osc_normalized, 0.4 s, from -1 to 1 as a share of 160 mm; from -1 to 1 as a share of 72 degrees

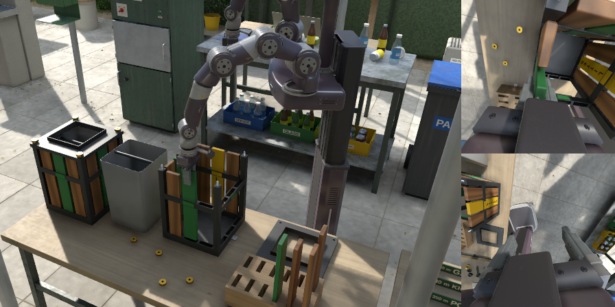R 301 -283 618, 0 0 -100, 0 -100 0, 94. L 468 278 337, 0 0 -100, -45 -89 0, 20. Base. Camera 347 1718 1323, -2 -86 -51, -100 1 2

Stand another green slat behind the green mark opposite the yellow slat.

[0.000, 0.000, 0.000, 0.000, 0.000, 0.000, -1.00, 0.001, 0.000, -0.173, 0.000, 0.000, 0.000, 0.99, 0.000, 0.000, 0.000]
